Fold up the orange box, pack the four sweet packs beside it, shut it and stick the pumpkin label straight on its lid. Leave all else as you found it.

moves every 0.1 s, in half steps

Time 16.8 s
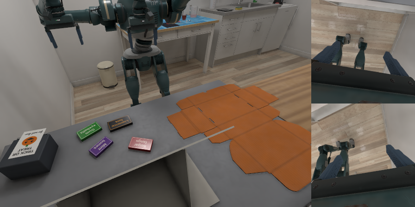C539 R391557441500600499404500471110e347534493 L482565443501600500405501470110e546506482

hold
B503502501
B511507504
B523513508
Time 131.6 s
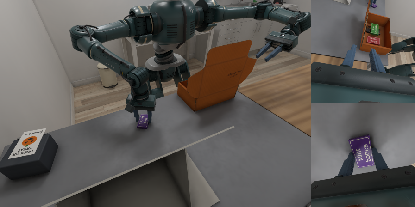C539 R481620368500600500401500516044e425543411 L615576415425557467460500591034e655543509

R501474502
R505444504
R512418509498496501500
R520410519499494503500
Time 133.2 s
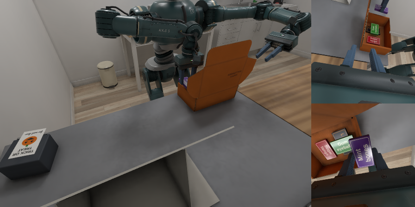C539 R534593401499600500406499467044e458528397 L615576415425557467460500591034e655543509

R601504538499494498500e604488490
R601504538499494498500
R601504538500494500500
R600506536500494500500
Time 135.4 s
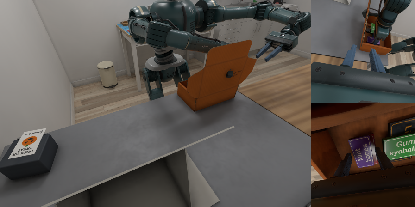C539 R571617415500600500408500460059e501539399 L615576415425557467460500591034e655543509

R497410502
R485392497501500497500e467444498
R467406491503500494493e449450494
R442436477507500487500e409472484
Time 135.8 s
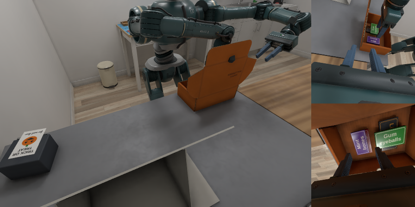C539 R567597414503600501408503460059e494529398 L615575415425557467460500592034e655543509

R420464467510500481488e372498479
R407480460512500477500e353516486
R404484459511500475483e347520500
R404486459511500478500
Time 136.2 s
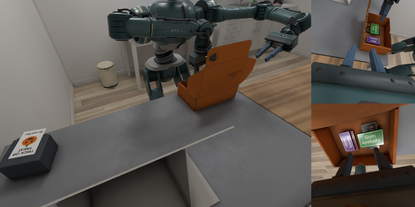C539 R549591406519598508410521461047e465531396 L615575415425557467460500592034e655543509

R406486458511500478490
R408484457512500477500
R409480455512500477500
R415470446507500484500
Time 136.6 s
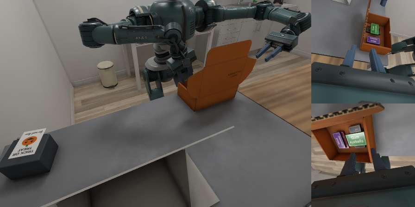C539 R529587397535592516416539463037e437538403 L615576415425557467460500591034e655543509

R424462437502500492500
R441458434500496496500
R457460435494490494500e484488513
R478472453485476485500e489498509
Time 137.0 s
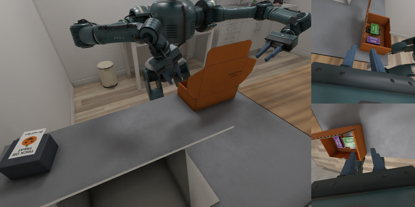C539 R516579384541590517420544460037e428538409 L615576415425557467460500591034e655543509

R494486473475462475500e483512511
R503494485470454471500e480518513
R506496485469450469500e481512515
R508496486469450469500
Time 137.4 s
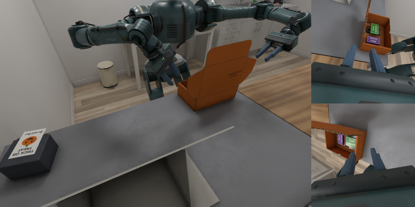C539 R515577380553584514446546429037e424541412 L615576415425557467460500591034e655543509

R510496485471452468500
R511496487471452468500
R510498485470452466500
R512498484468450467500
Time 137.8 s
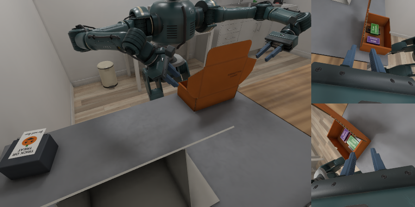C539 R518576377566573518485536408037e423544413 L615575415425557467460500591034e655543509

R512496484468452467500
R513496486469452469500
R511496487471452468500
R511498487473458472500 L495504498
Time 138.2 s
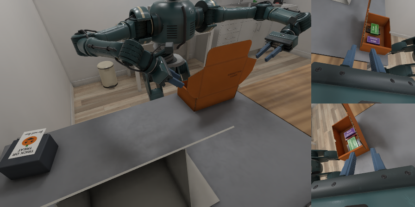C539 R520575374574562527524513404037e426548410 L615575415425557467460500591034e655543509

R508498489478466478500 L491508496
R504500495489480488500 L491508496
R502500499495492496500
Re498490501 L500500500
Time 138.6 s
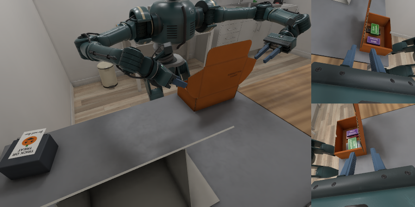C539 R521575372575557533541500409037e429550408 L613577415425557467460500592034e655544509

hold
hold
hold
hold
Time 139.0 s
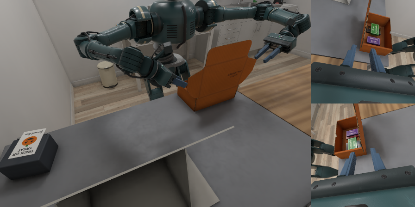C539 R521575372575557533540500409037e428549408 L614577415425557467460500592034e655543509

hold
L502498499
hold
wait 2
R521516509500502500494 L479516491499502498497
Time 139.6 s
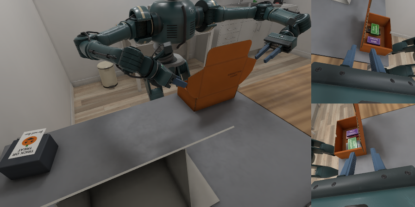C539 R521575372575557533540500409037e428549408 L614577415425557467460500591034e655543508

R540532519500502500489 L458532482499502498492
R545538523 L453538478
R538530520500502500488 L460532481500500500488
R531522515 L469524485
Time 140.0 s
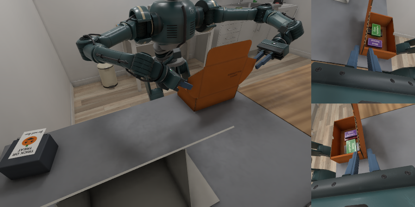C539 R529582376575558532539500408017e431551407 L605583411425558468461500592017e654546504

R522516511 L475518489
R512510505 L487510493
hold
R500500500
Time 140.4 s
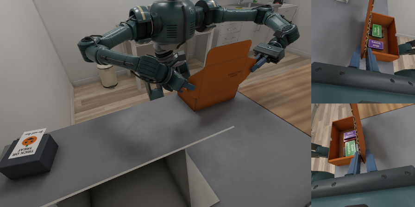C539 R532584377575558532539500408014e432552406 L602586409425558468461500592014e653547502

R500500500500500500486 L501500502500500500486
hold
L500500500
Le501494497
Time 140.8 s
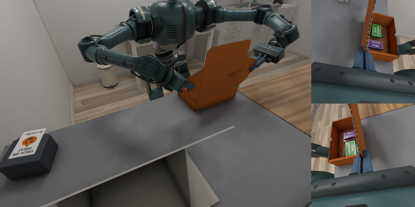C539 R532584378575558532539500408002e432552406 L602586409425558468461500592002e653547502

hold
hold
hold
hold
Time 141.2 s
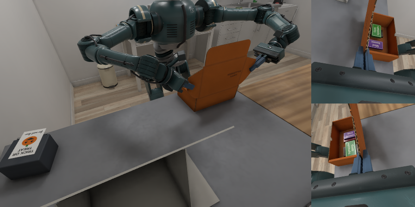C539 R532584377575558532539500408002e432552406 L602586409425558468461500592002e653546502

R501496506502524499500 L496496505500476500500
R500494512500548500500 L492496507500452500500
R501494513500558500500 L490494508497442499500
R507494508500556500500 L491494500497442499500e502466545
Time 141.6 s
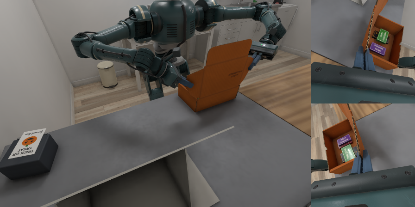C539 R532583379582557506507499400002e424550412 L601585411439558445433500574002e655544511

R512496500502548499500 L495496491500452500500e499458523
R510496497502536499500 L496496489500464500500e496454505
R510498494500530500500e500484500 L497498486497470499500e493452492
R512500493500530500500 L497502486497470499500e494460490
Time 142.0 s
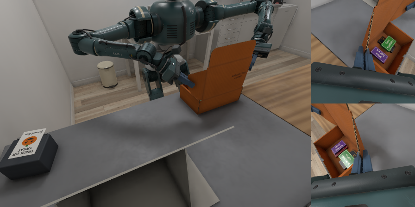C539 R534583378581557483480499402002e420548415 L600584409457557430415501553002e654535514

R513500495500528500500 L497500486499472498500e497480486
R513500495500528500500 L495502487499472498500e501506486
R513500495500526500500e511514487 L497502486497474499500e504530486
R515500494499526498500e513526486 L498502485497472499500e505538484
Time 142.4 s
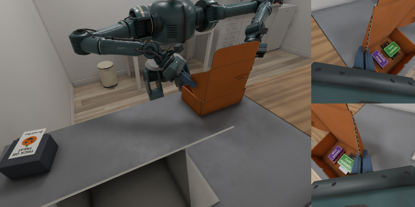C539 R536583377575557466460498408002e422547413 L600585406471556422406501535002e654535512

R520504491499536498500e530536476 L499502478499462498500e502538467
R525502484498548497500e550532463 L497502470496450497500e497536440
R530500479497556495500 L496502463495444498500e485530415
R531500478495558496500 L495502462493442499500e473524398
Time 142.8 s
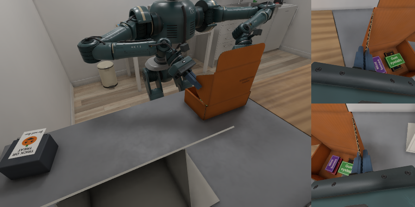C539 R541583374560554441430498428002e431554407 L599585400501554416400501499002e653542500

R532500480494558494500 L496502463491442500500e463516392
R531500483496558493500 L494502464491442500500
R530500484496556493500 L493502467491444500500
R526502485495550491500 L493504472491450500500
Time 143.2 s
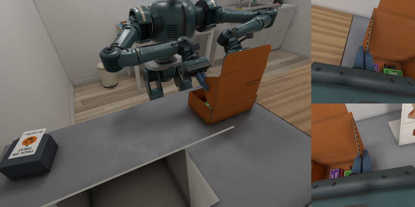C539 R547584370532550420407500463002e454560397 L597585394535550421409499459002e643546478

R512510498483530489500 L496512489480470493500
R497520511468508483500e518520504 L496524509466490484500e482534480
R488526520458498482500e483538511 L494530522459502479500e494540497
R488526520455496481500e485548518 L495530523458504478500e492546493
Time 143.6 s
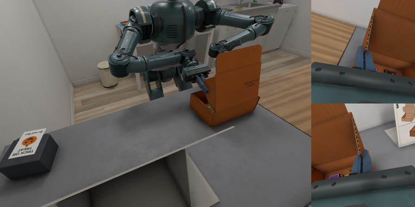C539 R547588373531526409405503469002e460566397 L595589395544526414412496453002e638553471

R489530517458498482500e492550518 L496534521458502478500e486548492
R491530517461498483500e499542514 L498532517461502478500
R493520513474498487500 L498522513473500485500
R497508506490500494500 L501510506
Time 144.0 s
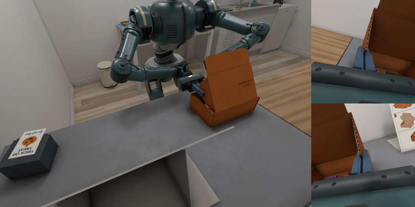C539 R546593375534500406406504466002e459575400 L594594398544500410410495456002e635561469

hold
hold
R501500497502500499510
R501500497502500499520
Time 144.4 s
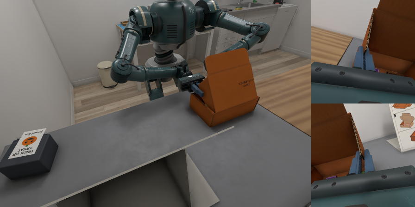C539 R545593375534500406406504466008e459575400 L594594398544500410410496456002e635562469

R503502496
R499502503
R489502534
R477502565e497516506
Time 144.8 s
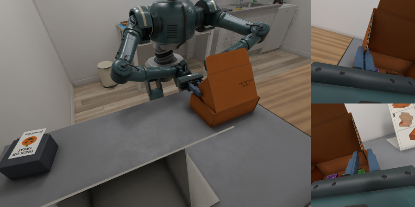C539 R545593378534501406406504466022e459576401 L594594398544500410410496456002e635562469

R474502574e502520508 L500502500
R472500557e488528516
R445498517e441512521
R417496475e398476522
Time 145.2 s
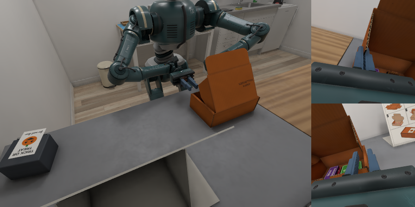C539 R535593388534501406406504466022e454580404 L594594398544500410410496456002e635562469

R421488441e393448518
R446480420e416442514
R474474407501498502500e445442508
R493472401504496511500e464442502
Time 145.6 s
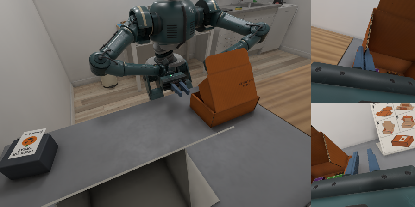C539 R525589371535501406406503465022e436569407 L594594398544500410410496456002e635562469

R508472407516492532500e477432495
R517474420527486553503
R521470438530480563500
R519466451529478564505
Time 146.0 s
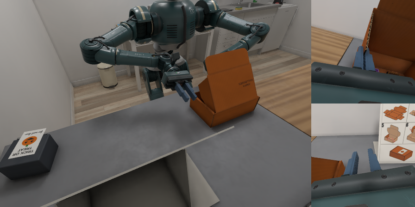C539 R528582355538532413415476454029e433554405 L594594398544500410410496456002e635562469

R517466465527474565500
R515464478525470566505
R514462488524468564500
R517462497524468564505
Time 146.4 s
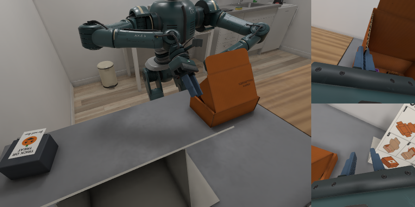C539 R531575350534559427439455435035e438539402 L594594398544500410410496456002e635562469

R528458517526462559500
R542452534527454553504
R551448547527450549500
R556450556527450549504e589442492
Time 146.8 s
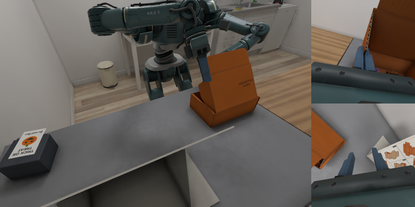C539 R539565356525583450482453414044e452526399 L594594398544500410410496456002e635562469

R560456563527450545500e598448496
R565466564524454539503e605460499
R572482568521460530500e602474503
R575494570519466522500
